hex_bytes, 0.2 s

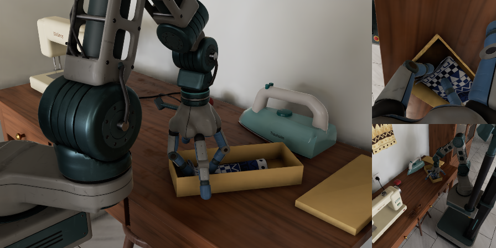R 18 458 795, 0 100 0, 99 0 17, 30, tips 0 -13 157, 122 0 140, 0 35 157, -114 0 145. Camera 488, 0 40 92, 100 1 0

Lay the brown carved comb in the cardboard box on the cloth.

8008007E8800800800CB0800800800800800800800800800800800800
